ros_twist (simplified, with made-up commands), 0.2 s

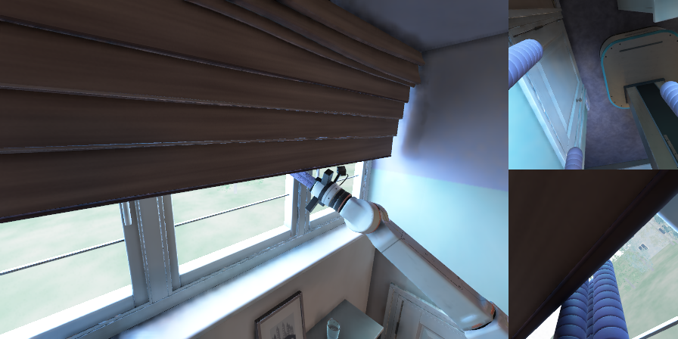R 592 -530 1462, 91 19 37, 23 -97 -6, 7. L 369 239 1038, -1 0 -100, 0 -100 0, 116. Head -34 13. Camera 131 -56 1613, 81 -55 -22, -56 -83 0

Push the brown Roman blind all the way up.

right_twist: {linear: {x: 0.003, y: 0.000, z: 0.223}, angular: {x: 0.05, y: -0.33, z: 0.01}}
right_gripper: {position: 0.000}
left_twist: {linear: {x: 0.000, y: 0.000, z: 0.000}, angular: {x: 0.00, y: 0.00, z: 0.00}}
left_gripper: {position: 0.116}
head: {pan: 0.00, tilt: 0.00}
